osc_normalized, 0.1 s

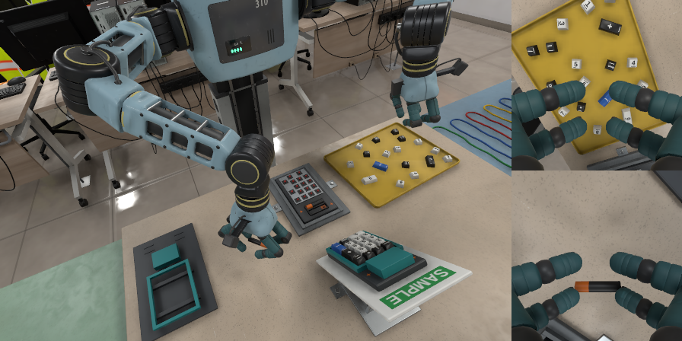R 557 -211 45, 14 -17 -98, -75 -66 1, 20, tips 19 -18 107, 19 17 107, -19 24 109, -19 -23 109. L 471 247 131, 7 16 -98, 93 -37 0, 17, tips 19 17 109, 19 -16 109, -19 -16 109, -19 16 109. Base. Camera 817 -248 543, -67 18 -72, 39 91 -13

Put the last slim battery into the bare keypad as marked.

[-0.011, 0.132, 0.000, 0.009, 0.011, 0.164, 0.65, 0.000, 0.000, 0.000, 0.000, 0.000, 0.000, 0.000, 0.000, 0.000, 0.000, 0.000, 0.000, 0.000, 0.000, 0.000, 0.000, 0.000, 0.000, 0.70, 0.000, 0.000, 0.000, 0.000, 0.000, 0.000, 0.000, 0.000, 0.000, 0.000, 0.000, 0.000, 0.000, 0.000, 0.000]
